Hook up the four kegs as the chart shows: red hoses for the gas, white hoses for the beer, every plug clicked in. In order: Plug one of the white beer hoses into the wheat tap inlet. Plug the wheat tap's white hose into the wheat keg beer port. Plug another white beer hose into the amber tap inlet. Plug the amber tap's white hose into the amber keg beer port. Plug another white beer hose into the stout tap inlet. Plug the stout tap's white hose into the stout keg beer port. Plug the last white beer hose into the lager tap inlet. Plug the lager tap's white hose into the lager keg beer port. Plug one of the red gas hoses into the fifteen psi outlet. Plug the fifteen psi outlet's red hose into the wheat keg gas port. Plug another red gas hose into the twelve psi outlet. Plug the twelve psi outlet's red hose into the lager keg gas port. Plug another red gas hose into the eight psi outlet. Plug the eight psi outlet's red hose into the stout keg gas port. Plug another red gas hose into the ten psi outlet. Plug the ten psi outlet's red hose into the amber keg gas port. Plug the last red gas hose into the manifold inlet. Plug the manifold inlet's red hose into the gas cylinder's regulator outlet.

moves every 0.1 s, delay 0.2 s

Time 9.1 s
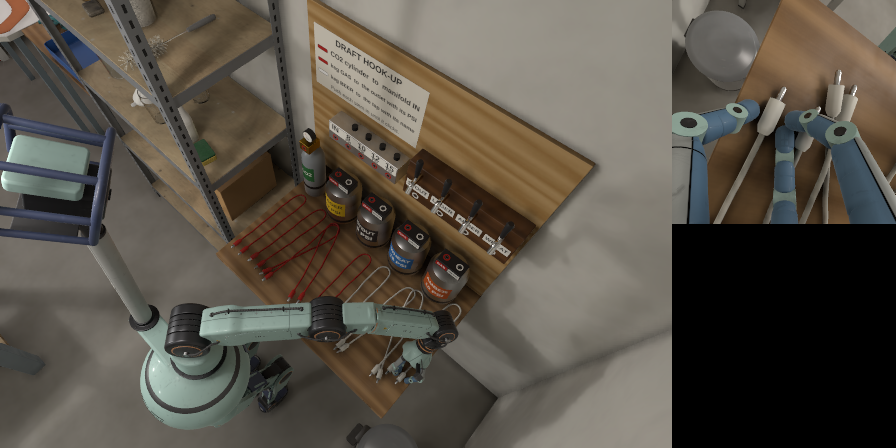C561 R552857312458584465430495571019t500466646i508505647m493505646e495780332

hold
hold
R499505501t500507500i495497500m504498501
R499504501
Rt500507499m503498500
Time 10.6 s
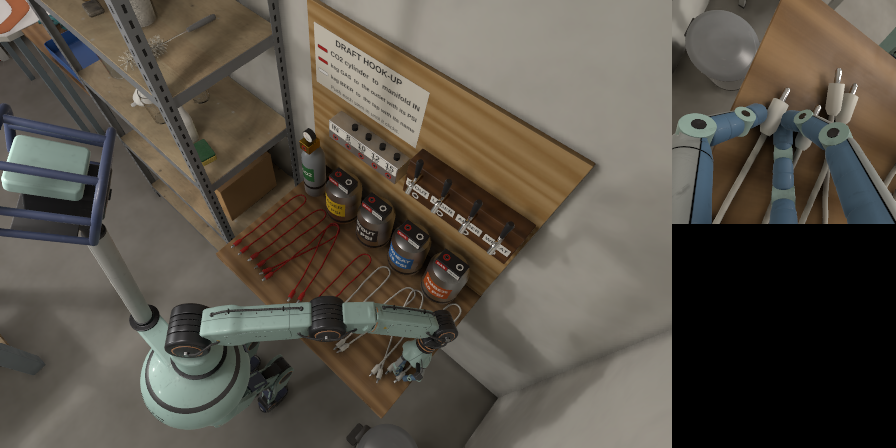C561 R552857312458584465430495571009t500474646i507501647m495502646e495779332

R493474502t500506499i488496494m510496495
R486473506t500505499i490496495m508496496
R474480512
R463490517t500506498i489495494m510496495
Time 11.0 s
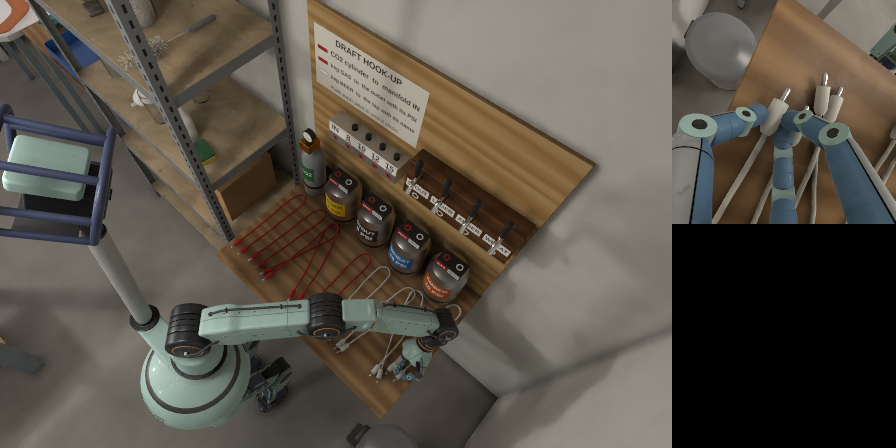C561 R550851312458584466430494571009t500474646i506502648m495502647e494772333

R455494519t500505498i489496494m509496495
R452496520t500506497i488495493m510495494
R458505518t500507497m511495493
R469516513i487494492
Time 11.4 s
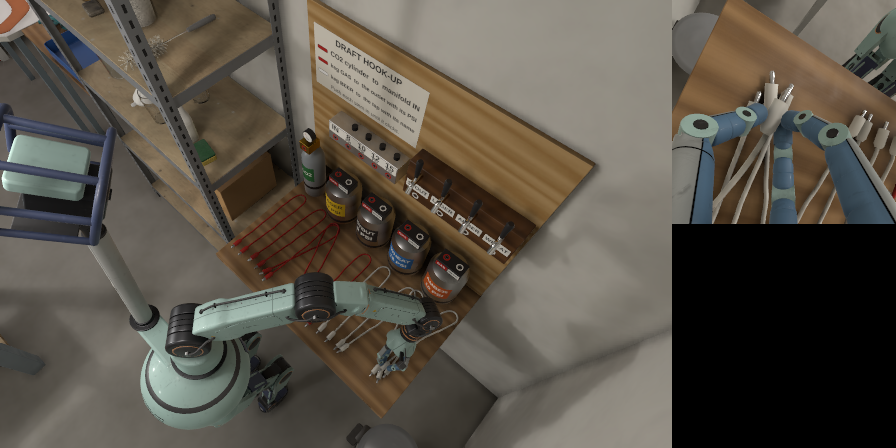C561 R536845319458584466430494571009t500474647i506502648m495502647e486749338

R483522507
R495520503
R500512501t500506498i489496493m510496494
Rt500505499i490496495m508496496
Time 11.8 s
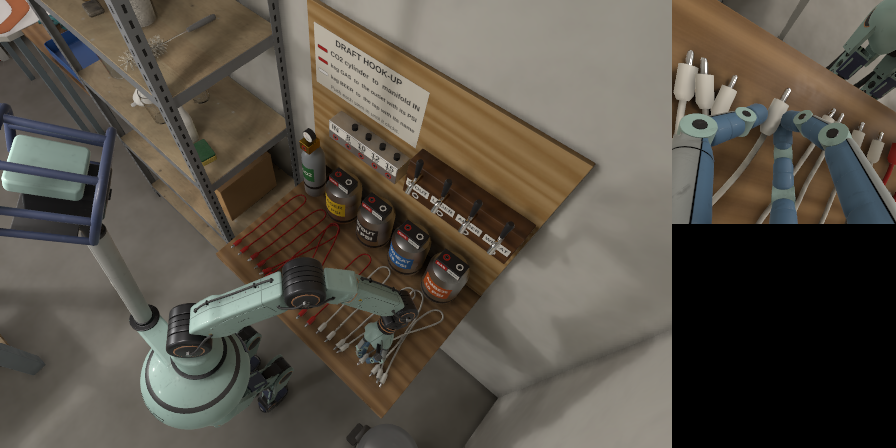C561 R522850324458584465430494571009t500474646i506501648m495502647e481741343

hold
hold
R500502500t500504498i491497495m508497496
R500504500t500503499i492497496m507498497
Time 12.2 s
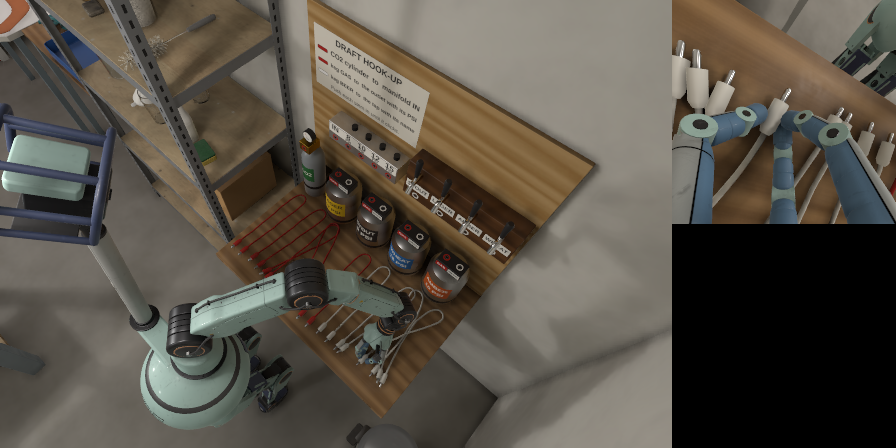C561 R521853325458584466430494571010t500474647i506502648m495502647e482743343

R500504500i493498496m506498497
R500504500
R500503500
R500502500t500503499i493498497m505498497
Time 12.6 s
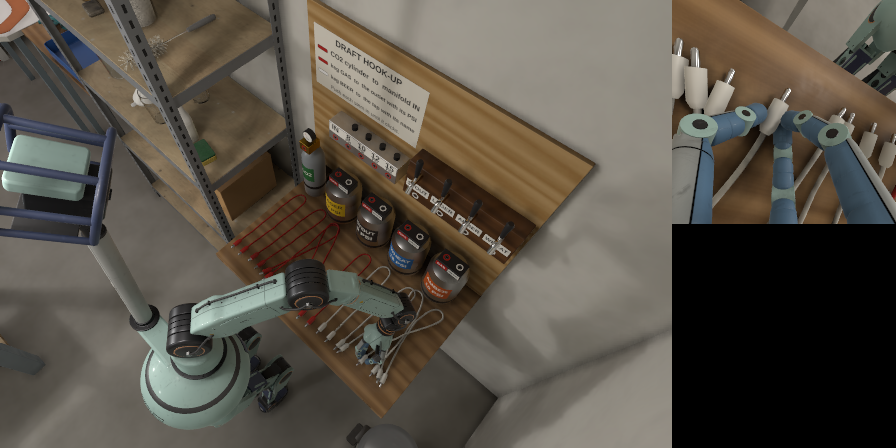C561 R521854325457584466430494571010t500474647i506502648m494502647e483744343

Rt500502499i494498497
hold
Rm505499498
hold
